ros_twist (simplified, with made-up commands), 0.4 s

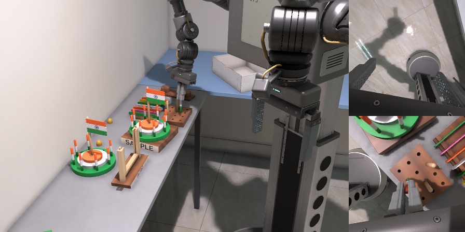R 86 -518 122, 21 4 -98, 18 -98 0, 7. L 495 394 505, 0 0 -100, 0 -100 0, 110. Base. Camera 1019 827 908, -49 -73 -47, -83 56 -2

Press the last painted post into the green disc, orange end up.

right_twist: {linear: {x: 0.177, y: -0.089, z: 0.077}, angular: {x: 0.00, y: 0.00, z: 0.00}}
right_gripper: {position: 0.000}
left_twist: {linear: {x: 0.000, y: 0.000, z: 0.000}, angular: {x: 0.00, y: 0.00, z: 0.00}}
left_gripper: {position: 0.110}
cmd_vel: {linear: {x: 0.000, y: 0.000}, angular: {z: 0.000}}
